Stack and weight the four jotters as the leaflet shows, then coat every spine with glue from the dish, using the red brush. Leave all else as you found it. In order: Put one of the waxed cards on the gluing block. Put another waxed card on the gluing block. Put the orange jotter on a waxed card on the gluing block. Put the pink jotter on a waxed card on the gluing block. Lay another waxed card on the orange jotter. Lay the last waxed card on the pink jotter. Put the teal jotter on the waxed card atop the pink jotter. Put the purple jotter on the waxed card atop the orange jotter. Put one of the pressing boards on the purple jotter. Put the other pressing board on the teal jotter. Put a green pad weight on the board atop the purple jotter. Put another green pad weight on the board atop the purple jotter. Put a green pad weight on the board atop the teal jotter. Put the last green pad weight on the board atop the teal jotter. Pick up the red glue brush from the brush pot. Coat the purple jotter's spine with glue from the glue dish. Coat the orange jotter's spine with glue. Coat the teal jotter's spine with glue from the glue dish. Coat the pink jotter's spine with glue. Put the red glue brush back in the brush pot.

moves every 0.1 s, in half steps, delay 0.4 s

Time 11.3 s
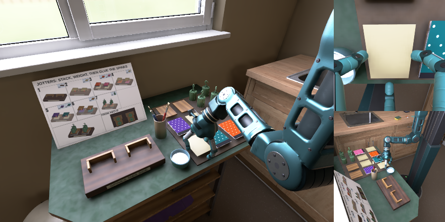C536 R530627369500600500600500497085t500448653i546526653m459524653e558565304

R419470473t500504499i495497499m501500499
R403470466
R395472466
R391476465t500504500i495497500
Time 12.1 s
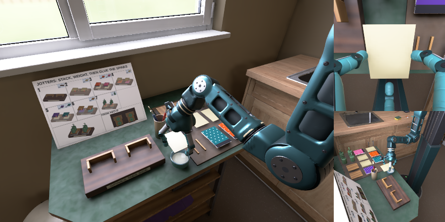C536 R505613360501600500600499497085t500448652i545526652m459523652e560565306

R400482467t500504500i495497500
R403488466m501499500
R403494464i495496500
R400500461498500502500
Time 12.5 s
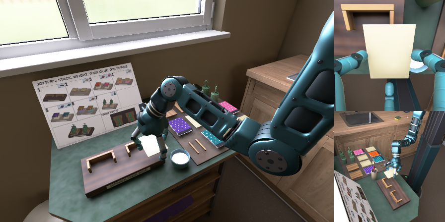C536 R482609353501600500600499497085t500447652i546526652m459524652e553565313

R400504461
R414510466i496497500
R432514475t500503500i497497500m499501500
R458518484i497497500
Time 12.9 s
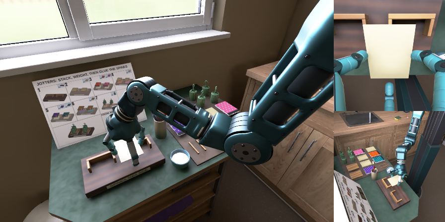C536 R462607345501600500600499497085t500448652i545526652m459524652e540563318

R478520492i497497500
Rt500504500i496497500
R500504500i495496500m501500501
Ri495496500
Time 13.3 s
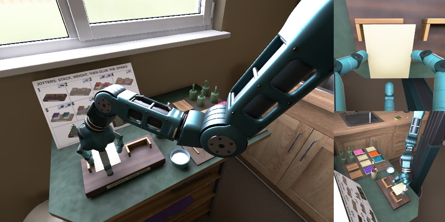C536 R445609339501600499600499497085t500447652i546526653m459524652e526559319

Ri495496500m501499500
R500502500i495496500
R499510494i496496500
R498520488i496496500m499500500
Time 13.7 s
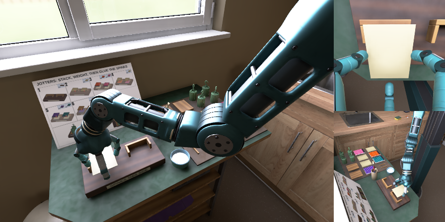C536 R443611338500600499600500497085t500448653i546526653m459524652e524558319

R496530489502500500500i497497499
R496536493i497497499m498501500
R497538496t500503500i497497500
R498538500i497496500
R498530500i496496500m501500500
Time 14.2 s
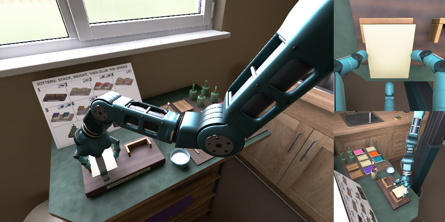C536 R443613337500600499600500497084t500448653i545526653m460523652e524558318

R500522500i497497500
R500510500t500501500i499499500
Rt500499500i501500500m499500500
Ri501501500m498501500
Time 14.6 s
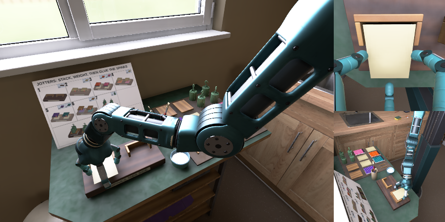C536 R443621336500600500600500497086t500448653i546526653m458524652e524558318

Rt500498500i502501500m497502500
Rt500497500i502501500m497502500
Ri502501500
Rt500499500i501500500m496503500
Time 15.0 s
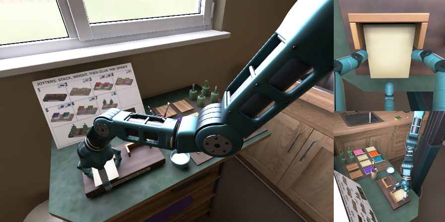C536 R442624336500600500600500497086t500447653i546527653m459524652e523557318

hold
hold
hold
R500484500
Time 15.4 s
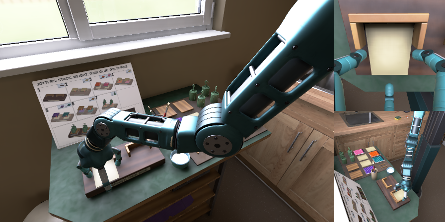C536 R442624336500600500600500497092t500444653i548528653m456525652e523557318

R502466500
R511456504
R525458511
R551466531
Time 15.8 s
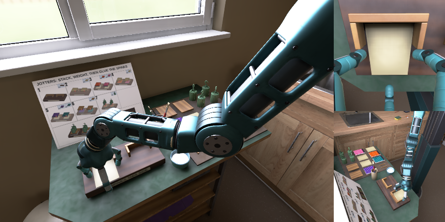C536 R442624336500600500600500497095t500444653i549528653m453527652e523557318

R573474549
R591482559
R595486565
R597490564
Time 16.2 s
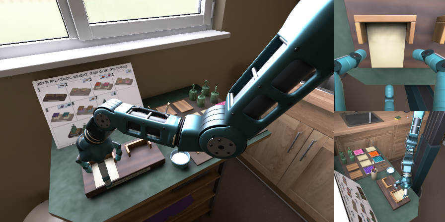C536 R445616337500600500600500497095t500444653i549528653m452527652e526559318

R597492564
R597496564
R598496564
R600496562
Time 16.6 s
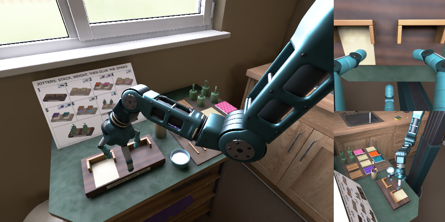C536 R462612348499600500600501497095t500444653i549528653m452527652e538562318

R599498558
R601500555
R602500553
R598502560
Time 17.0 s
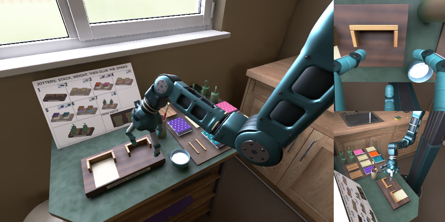C536 R482610362499600500600501497095t500444653i549528653m452527652e548564317

R591508569
R580510582
R571512590
R566514595500500498500
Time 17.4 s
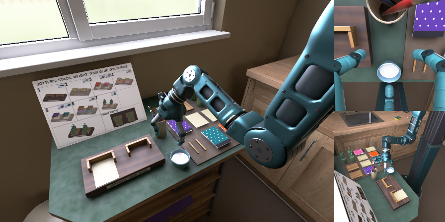C536 R503610373499600500600501497095t500444653i549528653m452527652e553565317

R566516595
R561520592
R555524583
R539528562
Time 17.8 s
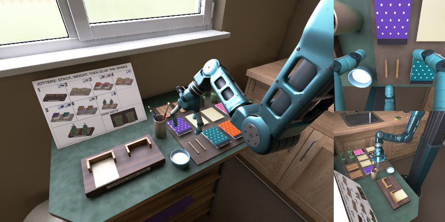C536 R520612389499600500600501497095t500444653i549528653m452527652e554563325

R524526536
R509516515
hold
hold
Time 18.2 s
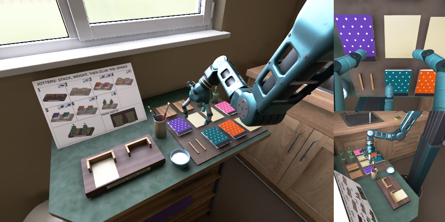C536 R533616408499600499600501497095t500444653i549528653m452527652e555558342

hold
R498512502
R497524505500500498500
R495536505
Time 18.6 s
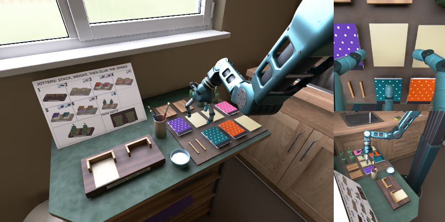C536 R536620413500600500600500497095t500444653i549528653m452527652e556556347

R495540505
R498536498
R501524496
R505516493
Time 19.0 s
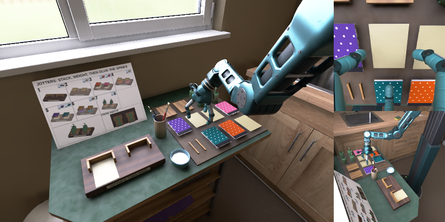C536 R535622413500600500600500497095t500444653i549528653m452527652e556556348

R505510495
R503506495
hold
Ri499500500
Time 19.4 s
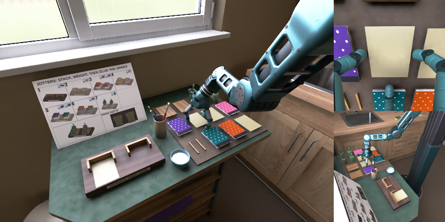C536 R535629413501600500600499497095t500444653i549528653m452527652e555555349

Rt500503500i497499500m503498500
Rt500505500i496497500
hold
Ri495497500m505497500
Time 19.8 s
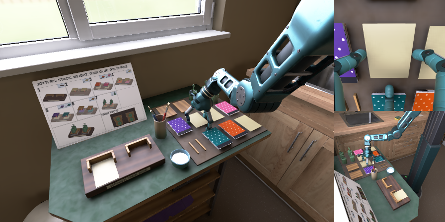C536 R535630413501600500600499497095t500444653i549528652m452527652e556555349

Rt500503500i495497500
Rt500504500i494497500m504497500
hold
Rt500505499i494496500
hold
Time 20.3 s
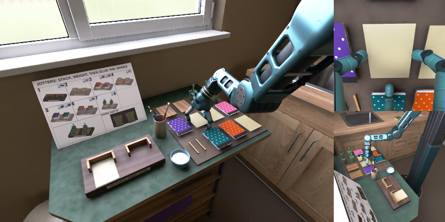C536 R535630413501600500600499497089t500447653i547527652m455526652e556555349

R500500500
R500492500t500502500i497497500m498501500
R500478500i497498500m499500500
R500460500t500501500
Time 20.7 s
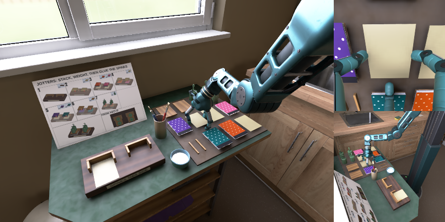C536 R535630413501600500600499497085t500448653i546527652m459524652e556555349

R497450496t500503500i496497500m501499500
R491450485t500504500i495496500m502499500
R482456473i495496500
R470460451i496496500
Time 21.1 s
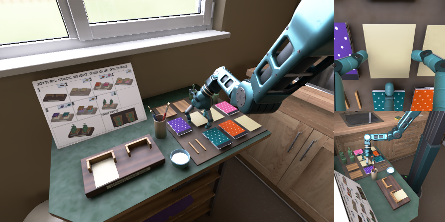C536 R535627413501600500600499497086t500448652i546527653m458524652e556556348

R460460435i496497500
R453462420t500503500i497497500
R449464410t500502500i497497500m499501500
R449466406i497498500
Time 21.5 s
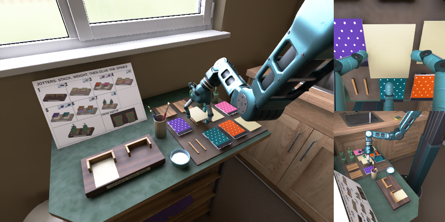C536 R533617409501600500600499497084t500448653i546526653m460523652e555558343

R449468408
R444474415t500504500i496497500m501500500
R438480425498500502500i496496500
R425488431i496496500
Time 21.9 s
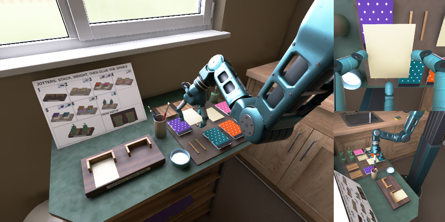C536 R523610392501600500600499497085t500447653i546526653m460523652e554563329

R414496438i496496500
R405504444i496497500
R402508448t500502500i497497500
R403512454i497497499m499501500
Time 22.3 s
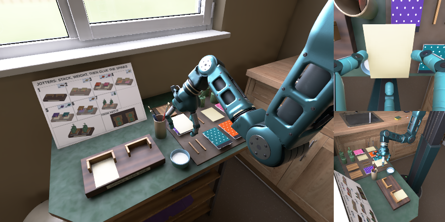C536 R511604375500600500600500497085t500448653i546526653m460523652e554565317

R410516457i497498499
R423520464t500504499i496497499m501500500
R440524473i496496500
R460524484i496496500
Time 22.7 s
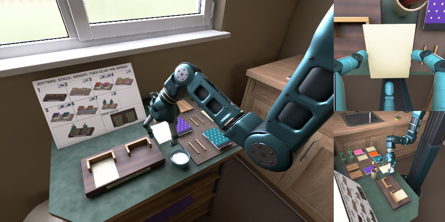C536 R492605363501600500600499497085t500448653i546526653m460523652e552565315

R480520492t500503500i496497500
R493512497t500502500i497497500m499500500
Ri497498500
R500500500500498502500t500502500i498498500m498501500
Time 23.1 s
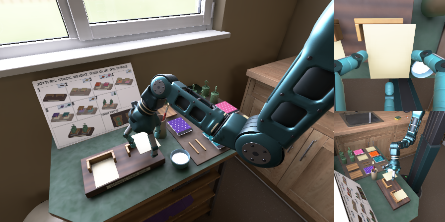C536 R477610356501600500600499497084t500448652i546526652m460523652e547564317

Ri498498500
Ri498498500
R500502500t500504500i496497500m501499500
R499510494500502500500i495496500m502499500
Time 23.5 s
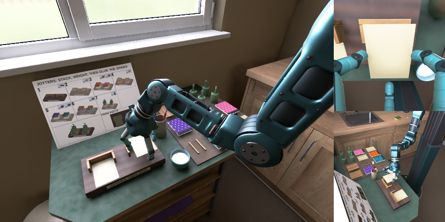C536 R475612355500600500600500497085t500447652i546526652m460523652e546564317

R496518489i495496500
R493528487i496497500
R494534491t500503500i497497500m499500500
R497538496t500502500i497498500
R498538500i498498500m498501500
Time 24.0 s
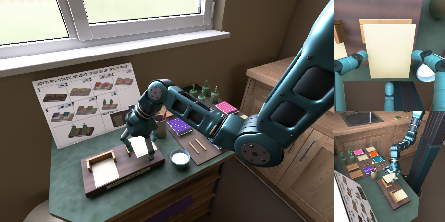C536 R475613355500600500600500497085t500448652i546526652m459523652e546564317

R500530502i498498500
R500520502502500500500t500502500i498498500m499500500
R500510500t500501500i499499500
Rt500499500i501500500
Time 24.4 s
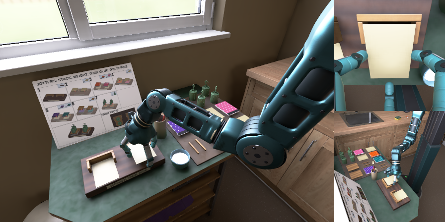C536 R474619353500600500600500497085t500447653i546526652m460523652e547564316

R500500500t500498500i501501500
Rt500498500i502501500m498501500
Rt500497500i502501500
Ri502501500m497502500
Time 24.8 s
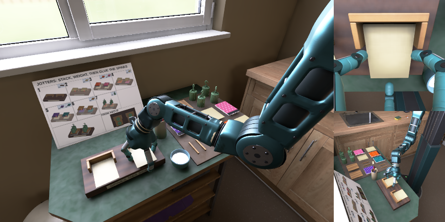C536 R474624353500600500600500497086t500447653i546527653m459524652e547564316

Rt500499500i501500500m494503500
Rt500501500
hold
hold
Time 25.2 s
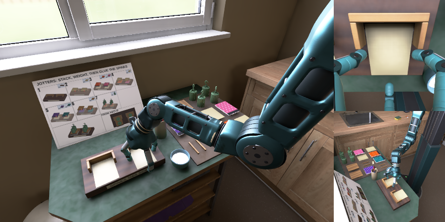C536 R474624353500600500600500497090t500444653i548528653m457525652e547564316

R500482498
R504466497
R513458502
R528460507
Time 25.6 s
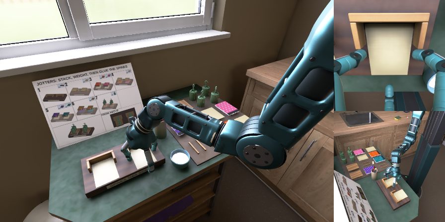C536 R474624353500600500600500497094t500444653i548528653m452527652e547564316

R555466520
R584476530
R600486539
R606492542
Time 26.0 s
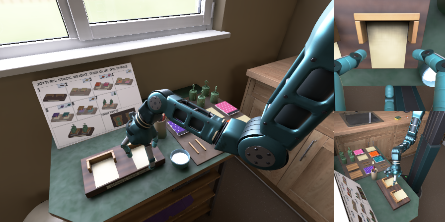C536 R476618353500600501600500497094t500444653i548528653m452528652e547564316

R609496543
R609498543
R606500542500500498500
R602502543
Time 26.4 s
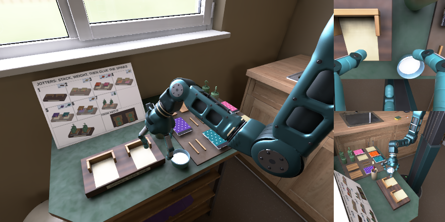C536 R493613360499600500600501497094t500444653i548528653m452528652e554565312

R591504539
R585504536
R589502537
R600502541
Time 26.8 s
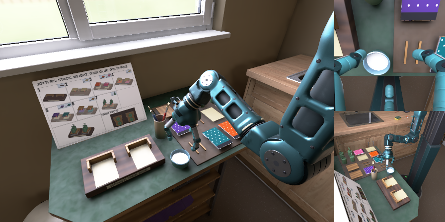C536 R515612368499600500600501497094t500444653i548528653m452528652e558565308

R607504544
R609506543
R609508543
R607510544
